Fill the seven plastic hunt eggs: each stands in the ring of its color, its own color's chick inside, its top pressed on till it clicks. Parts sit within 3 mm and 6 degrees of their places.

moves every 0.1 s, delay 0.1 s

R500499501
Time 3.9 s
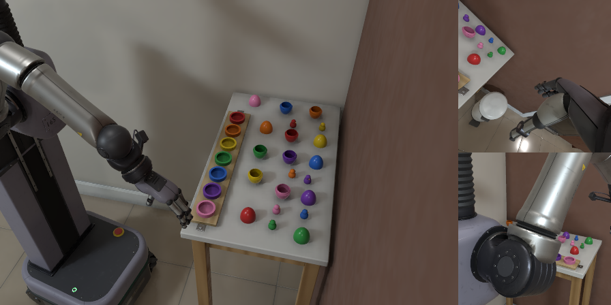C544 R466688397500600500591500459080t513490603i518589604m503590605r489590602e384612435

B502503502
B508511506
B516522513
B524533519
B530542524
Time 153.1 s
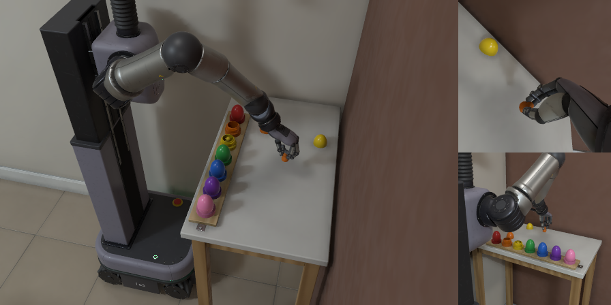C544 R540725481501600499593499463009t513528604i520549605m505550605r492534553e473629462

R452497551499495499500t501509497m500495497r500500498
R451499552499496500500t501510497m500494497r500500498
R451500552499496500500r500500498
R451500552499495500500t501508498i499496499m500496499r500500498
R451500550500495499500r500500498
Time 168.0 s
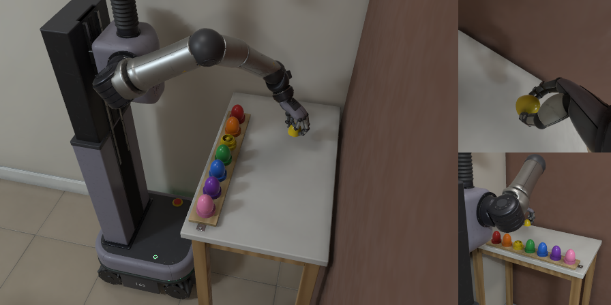C544 R549725507498600503577503436033t513517604i520562605m506562605r492534550e485638482

R428500494501502503500e478471485
R428500494501502503500t500514497i499492499r500501498
R429500494502503503500
R430500494502503503500
R435500494502503503500e480482490
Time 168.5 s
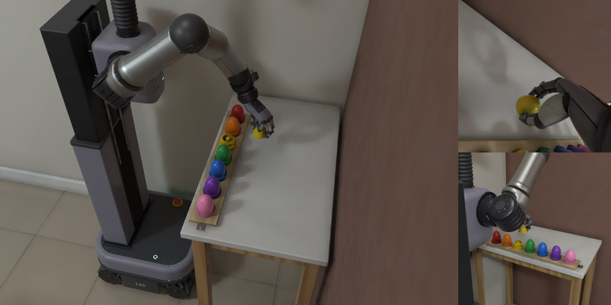C544 R522725505495600505575507434033t512517604i520562605m505562605r492535548e476626477

R441500494502502503500r500501499e483486490
R453500495502502503500e487490491
R464500497e490493493
R478500499501501502500e494496496
R488500500
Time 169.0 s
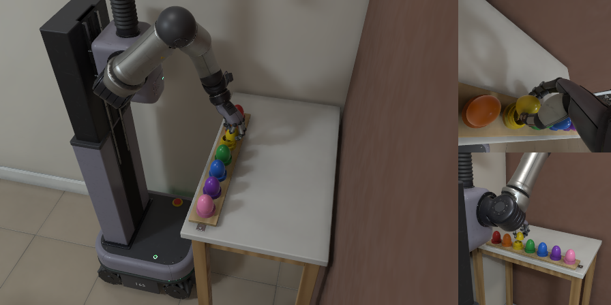C544 R502725503492599508573511432033t512517604i520562605m505562605r492536547e470620474

hold
hold
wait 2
R499503501t502522494i499488497m501490497r500500501
R499506501t502528491i498485496m501487496
R499508501t502529491
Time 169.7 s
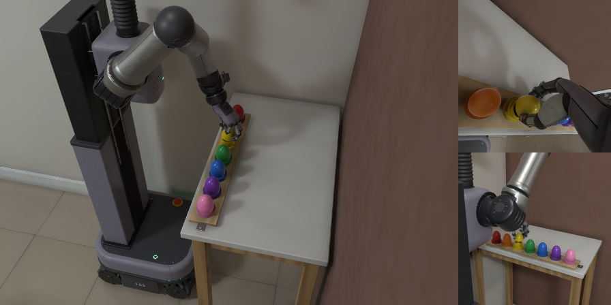C544 R500725503492599508573512432034t512516604i520562605m505563605r492536547e469619473

R499507501m500486496r500501500
R498505502t503529491
R498503503
R498502503497500497500
R498503503494500495500
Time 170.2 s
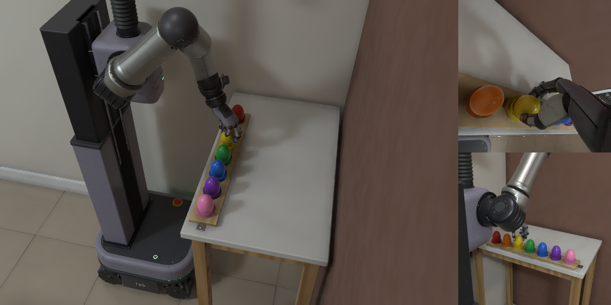C544 R499728504491599508573512432033t511516604i520562605m505563605r492537547e471621475

R498504502493500493500
R499505502493500493500
R499507501t505529491
R499509501
R500511500499500499500
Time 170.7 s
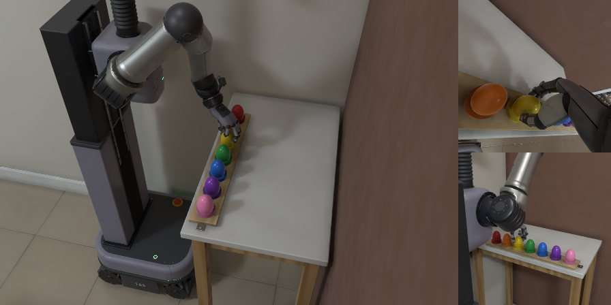C544 R499729504499600501573501432033t511516604i520562605m505563605r492537547e473621482

R500512500
hold
hold
hold
hold
R500505500t503526493i498487498m500488497
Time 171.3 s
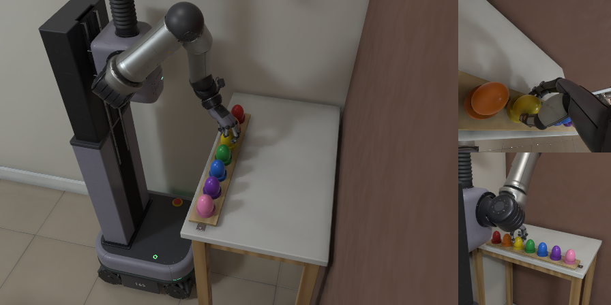C544 R499730504501600500573499432034t512516604i521562605m505563605r492537547e474622484

R500500500t501511498i499495499m500495499
R500499500t500499500i500501500m500501500
R500497500t500498500i500502500m500502500
R500487500t500497500i500503500m500503500
R500473500t500496500i500504500m500504500
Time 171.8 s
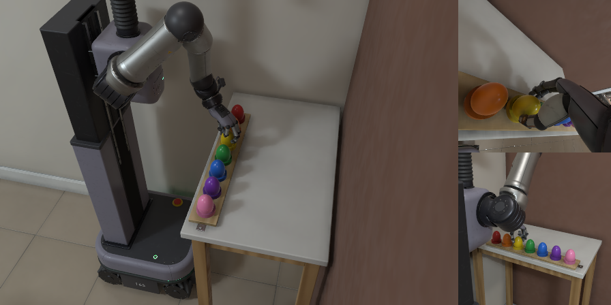C544 R499730504500600500573500432038t511513604i521564605m505565605r492537547e473622483

R501457500t501491500i500509500m500509500r500499503e468476478
R502445500t501493500i499507500m500506500r500498505e460474472
R507440499m500504500r500498506e458477468
R513442498r500498505e462483470
R523457496
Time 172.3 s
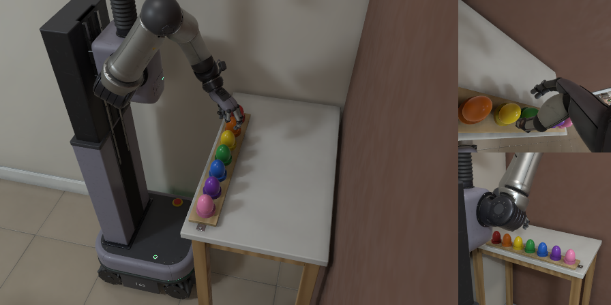C544 R500712503500600500573500432054t512506604i520572605m505572605r492534552e462613475

R528475494r500500502
R524489495t500501500
Rr500500501
hold
hold
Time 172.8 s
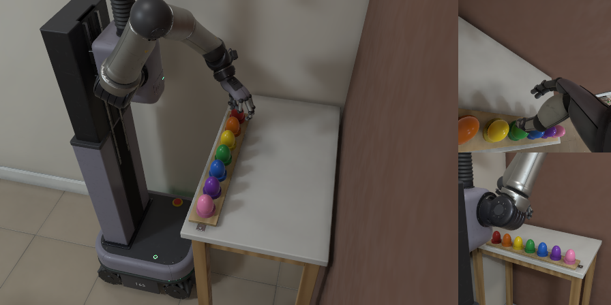C544 R508703502500600500573500432054t512506604i520572605m505572605r492534555e457612470

hold
hold
hold
hold
hold
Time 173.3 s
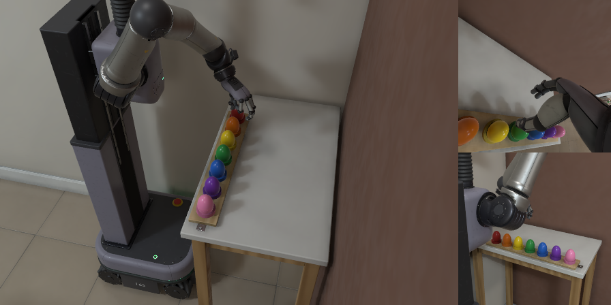C544 R508703502500600500573500432054t512506604i520572605m505572605r492534555e457612470

hold
hold
hold
hold
hold
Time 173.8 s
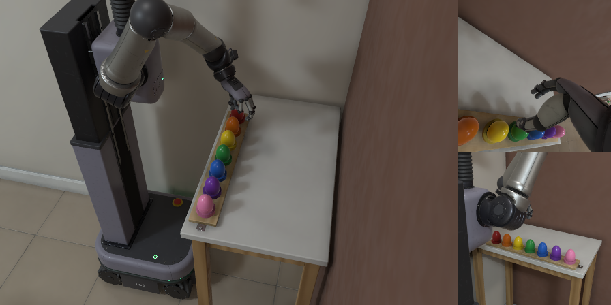C544 R508703502500600500573500432054t512506604i520572605m505572605r492534555e457612470

done
